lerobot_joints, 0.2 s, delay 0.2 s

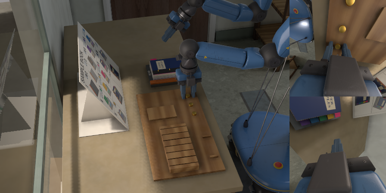R joints -5 7 110 0 -77 -86, 603 -168 109, 64 6 -76, 77 0 64, 0. L joints -8 23 82 0 -105 100, 566 146 24, 0 0 -100, 100 4 0, 32. Torso joints 658. Base. Camera 877 1413 1109, -8 -76 -64, -99 14 -5
{"right_j1.pos": -5.3, "right_j2.pos": 7.2, "right_j3.pos": 110.1, "right_j4.pos": -0.2, "right_j5.pos": -77.0, "right_j6.pos": -85.7, "right_grip.pos": 0, "left_j1.pos": -8.2, "left_j2.pos": 22.6, "left_j3.pos": 82.3, "left_j4.pos": -0.1, "left_j5.pos": -104.8, "left_j6.pos": 100.4, "left_grip.pos": 34, "t1.pos": 658.4, "forward.pos": 0.0, "left.pos": 0.0, "turn_left.pos": 0.0}

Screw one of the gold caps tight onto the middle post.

{"right_j1.pos": -5.3, "right_j2.pos": 7.2, "right_j3.pos": 110.1, "right_j4.pos": -0.2, "right_j5.pos": -77.0, "right_j6.pos": -85.7, "right_grip.pos": 0, "left_j1.pos": -8.2, "left_j2.pos": 22.7, "left_j3.pos": 82.3, "left_j4.pos": -0.1, "left_j5.pos": -104.8, "left_j6.pos": 100.4, "left_grip.pos": 0, "t1.pos": 658.4, "forward.pos": 0.0, "left.pos": -0.1, "turn_left.pos": 0.0}
